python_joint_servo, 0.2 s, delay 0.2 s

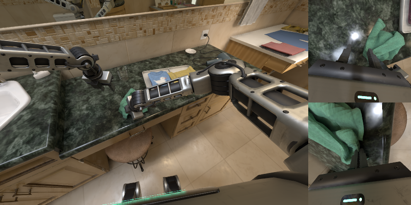R joints 77 9 -111 85 -128 47 168, 474 68 26, 37 30 -88, -87 -23 -44, 3. L joints 103 33 -122 86 -90 51 41, 562 173 138, 30 -7 -95, -24 -97 0, 48. Torso joints 406. Base. Head -8 50. Camera 116 -11 520, 64 -9 -77, -14 -99 0
right.servo_j([1.344, 0.155, -1.946, 1.484, -2.227, 0.820, 2.937])
right.gripper.move(0.003)
left.servo_j([1.789, 0.572, -2.137, 1.506, -1.569, 0.896, 0.714])
left.gripper.move(0.048)
torso.move(0.406)
base.move(0.000, 0.000, 0.000)
head.move(-0.139, 0.873)

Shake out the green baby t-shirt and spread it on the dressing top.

right.servo_j([1.274, 0.194, -1.880, 1.552, -2.437, 0.889, 3.015])
right.gripper.move(0.001)
left.servo_j([1.750, 0.521, -2.127, 1.437, -1.534, 0.911, 0.696])
torso.move(0.405)
base.move(0.000, 0.000, 0.001)
head.move(-0.140, 0.875)
